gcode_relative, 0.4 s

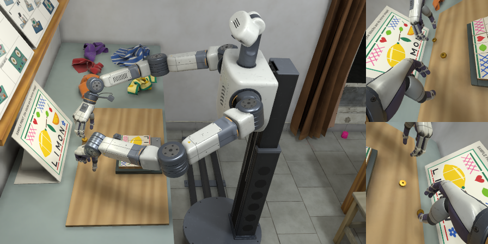R 725 -88 893, 0 -1 -100, 52 85 -1, 55, tips 15 13 124, 23 83 125, 6 83 125, -10 40 66, -21 39 60. L 684 136 893, 0 0 -100, -57 82 0, 47, tips 15 -16 124, 24 -78 125, 6 -77 126, -10 -40 66, -22 -39 59. Base. Camera 471 1317 2029, -11 -79 -61, -99 8 7

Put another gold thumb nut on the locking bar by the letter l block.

T1 G91 G1 X15.6 Y-17.9 Z-40.8 A0.1 B0.2 C-10.7 S38.4
T1 M100 (thumb) 0.4 11.4 -1.4
T1 M100 (index) 0.0 -6.2 -0.5
T1 M100 (middle) 0.0 -6.1 -1.0
T1 M100 (ring) 0.0 0.5 -1.1
T2 G91 G1 X0.0 Y0.0 Z0.0 A0.0 B0.0 C0.0 S47.0
